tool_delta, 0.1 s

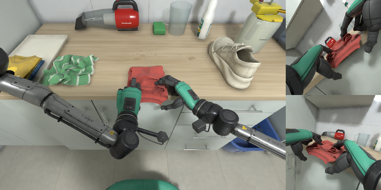R 71 413 313, -67 65 35, -18 -60 78, 81, tips 15 0 125, 24 95 125, 7 96 125, -10 40 66, -22 40 59. L -34 420 312, -8 74 66, -13 65 -75, 83, tips 15 2 124, 23 -96 127, 6 -96 125, -10 -40 66, -21 -39 60. Base. Head 0 46. Camera 1293, 0 80 60, 100 0 0

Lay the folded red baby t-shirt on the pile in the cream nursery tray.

R498503502496499498494t500502499i500495500m500495500r500500501l501500500 L501497502505500499499t500497501i500493498m500502500r499500500l500500499 B500500500
